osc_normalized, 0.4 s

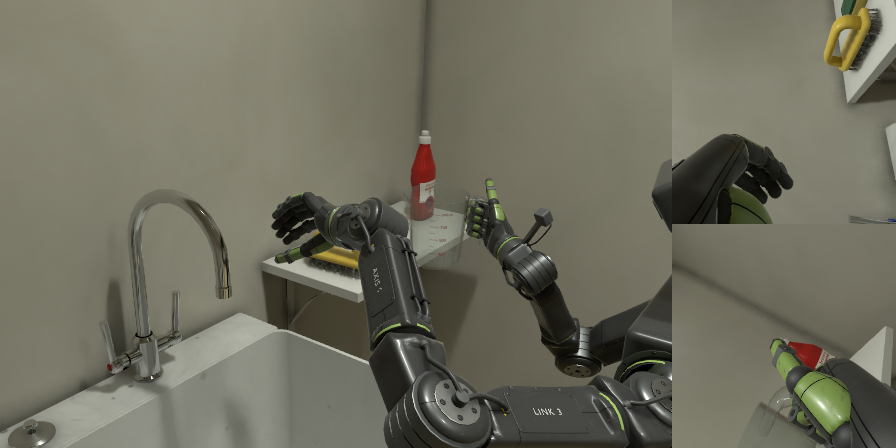R 518 -157 1099, 93 21 29, 20 -98 7, 0, tips 65 96 79, 22 46 65, 5 47 62, -13 45 57, -29 44 53. L 591 277 1122, 78 29 -55, -51 80 -30, 36, tips 15 -22 124, 21 -72 125, 4 -72 126, -12 -73 122, -28 -75 109. Camera -95 1032 1520, 58 -75 -33, -79 -61 0

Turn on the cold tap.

[0.004, 0.567, -0.136, -0.004, 0.007, 0.328, 1.00, 0.000, 0.000, 0.000, 0.000, 0.000, 0.000, 0.000, 0.000, 0.000, 0.000, 0.000, 0.000, 0.000, 0.000, 0.000, 0.142, -0.071, -0.020, -0.112, -0.015, 0.165, 0.26, 0.000, 0.000, 0.000, 0.000, 0.000, 0.000, 0.000, 0.000, 0.000, 0.000, 0.000, 0.000, 0.000, 0.000, 0.000]
